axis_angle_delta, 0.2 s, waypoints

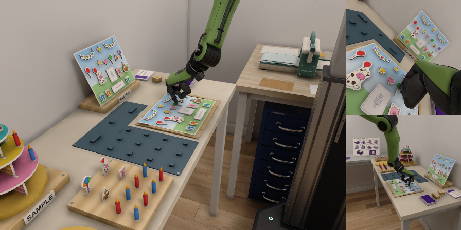R 36 -599 23, -14 -4 -99, 6 -100 3, 0, tips 21 44 80, 17 48 124, 6 43 75, -10 40 66. Base. Camera 917 -229 522, -79 -35 -51, -40 92 -1

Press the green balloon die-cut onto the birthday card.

position: -0.1 -0.1 0.2; rotation: 0.82 -0.39 0.43 0.1; thumb: 0.0 0.0 0.0; index: -0.1 0.3 0.1; middle: 0.0 0.0 0.0; ring: 0.0 0.0 0.0
base: 0.0 0.0 0.0
